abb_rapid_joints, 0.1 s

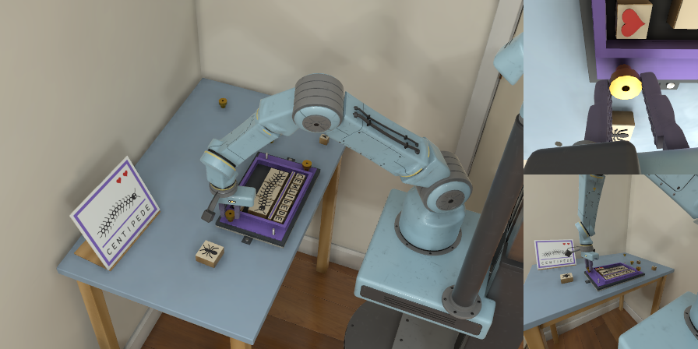R joints -32 44 -21 103 13 43 62, 551 156 51, 0 0 -100, -97 -23 0, 25. Torso joints 462. Base. Camera 35 1140 1331, 27 -64 -72, -92 -39 0
MoveAbsJ [-32.2,44.1,-21.0,103.3,12.9,43.4,62.2], vmax, fine, tool0;
g_MoveTo 25.4;
Set_torso [461.8];
Set_base [0.0,0.0,0.0];

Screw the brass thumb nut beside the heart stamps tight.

MoveAbsJ [-37.1,45.7,-29.4,103.9,21.3,45.3,82.5], vmax, fine, tool0;
g_MoveTo 0.0;
Set_base [0.0,-0.1,0.0];
